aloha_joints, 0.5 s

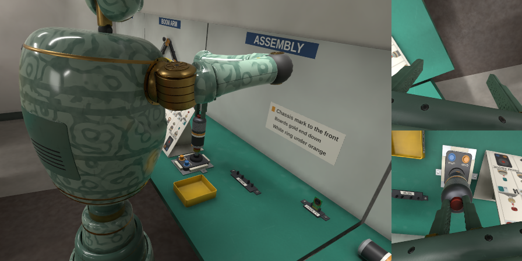R joints 105 39 -101 121 123 -98 121, 386 -140 240, 1 0 -100, 18 98 0, 21. L joints 71 77 -74 112 114 -103 92, 400 400 180, 0 1 -100, -42 91 1, 110. Torso joints 370. Base. Camera -451 -568 623, 80 42 -44, 50 -86 8
[1.246, 1.336, -1.291, 1.951, 1.991, -1.799, 1.598, 1.00, 1.833, 0.687, -1.767, 2.114, 2.154, -1.713, 2.112, 0.19, 0.370, 0.000, 0.000, 0.000]

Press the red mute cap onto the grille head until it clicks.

[1.247, 1.338, -1.291, 1.953, 1.992, -1.799, 1.598, 1.00, 1.837, 0.687, -1.766, 2.115, 2.162, -1.715, 2.112, 0.09, 0.370, 0.000, 0.000, 0.000]
